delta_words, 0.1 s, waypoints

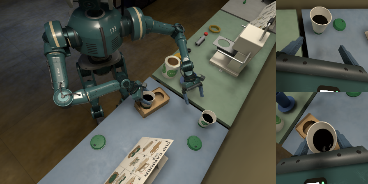R 116 850 522, 71 70 0, 0 0 -100, 73. L 407 848 523, 34 69 -63, -88 -1 -48, 110. Base. Camera 1769, 5 83 55, 100 -6 0

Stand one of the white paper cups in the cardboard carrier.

R left 1 down 41 tipaway 0 close 4 L left 1 B500500500
